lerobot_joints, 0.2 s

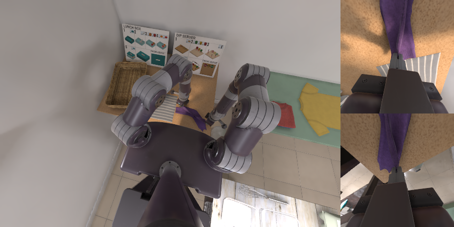R joints 3 44 44 104 0 -12 -70, 312 -203 858, 0 0 -100, 92 -40 0, 3. L joints -26 55 30 83 -1 13 -88, 407 23 857, 0 0 -100, -91 41 1, 3. Torso joints 844. Base. Camera -2 13 1694, 35 9 -93, 25 -97 0
{"right_j1.pos": 3.1, "right_j2.pos": 43.8, "right_j3.pos": 43.6, "right_j4.pos": 104.2, "right_j5.pos": 0.3, "right_j6.pos": -12.0, "right_j7.pos": -69.8, "right_grip.pos": 3, "left_j1.pos": -25.6, "left_j2.pos": 54.9, "left_j3.pos": 30.0, "left_j4.pos": 82.5, "left_j5.pos": -0.7, "left_j6.pos": 12.8, "left_j7.pos": -87.9, "left_grip.pos": 3, "t1.pos": 844.0, "forward.pos": 0.0, "left.pos": 0.0, "turn_left.pos": 0.0}

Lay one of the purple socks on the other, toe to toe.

{"right_j1.pos": 1.2, "right_j2.pos": 47.3, "right_j3.pos": 46.7, "right_j4.pos": 103.0, "right_j5.pos": 0.0, "right_j6.pos": -17.5, "right_j7.pos": -67.5, "right_grip.pos": 0, "left_j1.pos": -25.7, "left_j2.pos": 56.1, "left_j3.pos": 33.0, "left_j4.pos": 83.9, "left_j5.pos": -1.0, "left_j6.pos": 7.1, "left_j7.pos": -87.5, "left_grip.pos": 0, "t1.pos": 844.0, "forward.pos": 0.0, "left.pos": 0.2, "turn_left.pos": 0.0}
